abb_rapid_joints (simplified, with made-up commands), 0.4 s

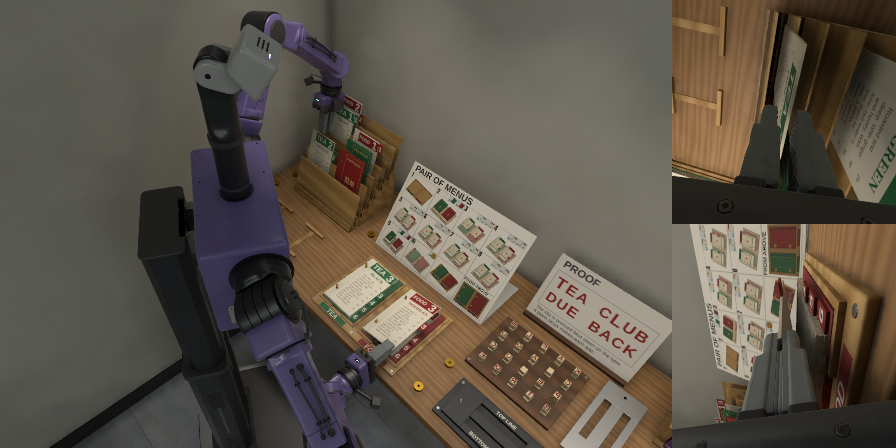R joints 28 59 75 108 108 -78 59, 361 -157 44, 89 46 0, 8 -16 -98, 2. L joints 159 30 -36 97 4 -70 -77, 358 549 261, -17 -9 -98, 87 45 -20, 13. Torso joints 832. Base. Camera 67 -757 1177, 17 68 -72, 97 -24 0
T_ROB_R: MoveAbsJ [27.8,58.9,74.7,107.7,108.4,-78.5,59.3], v10, fine, tool0;
T_ROB_R: g_MoveTo 1.9;
T_ROB_L: MoveAbsJ [159.2,30.0,-35.6,97.5,4.4,-70.4,-77.4], v10, fine, tool0;
T_ROB_L: g_MoveTo 12.9;
Set_torso [832.4];
Set_base [0.0,0.0,0.0];

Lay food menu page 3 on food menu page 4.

T_ROB_R: MoveAbsJ [27.8,58.8,74.7,107.7,108.4,-78.5,59.4], v10, fine, tool0;
T_ROB_R: g_MoveTo 0.0;
T_ROB_L: MoveAbsJ [159.0,30.5,-36.0,98.0,3.3,-68.5,-78.3], v20, fine, tool0;
Set_base [0.0,-0.1,0.0];
